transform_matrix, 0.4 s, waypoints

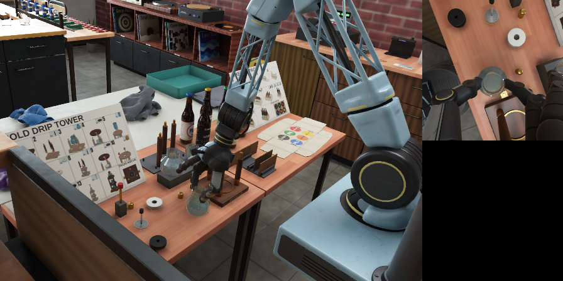R 554 63 78, 12 31 -94, 94 -35 0, 40, tips 0 -32 175, 30 114 165, 0 31 178, -30 110 169. Base. Camera -95 791 772, 58 -67 -46, -72 -69 10
matrix: 0.327 0.937 0.120 0.554 0.883 -0.348 0.314 0.063 0.337 0.003 -0.942 0.078; gripper: 0.040; thumb: 0.000 -0.032 0.175; index: 0.030 0.114 0.165; middle: 0.000 0.031 0.178; ring: -0.030 0.110 0.169
base: 0.000 0.000 0.000

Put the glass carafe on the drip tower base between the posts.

matrix: 0.327 0.937 0.121 0.555 0.883 -0.348 0.314 0.063 0.337 0.004 -0.942 0.097; gripper: 0.025; thumb: 0.000 -0.014 0.170; index: 0.030 0.101 0.174; middle: 0.000 0.001 0.167; ring: -0.030 0.108 0.170
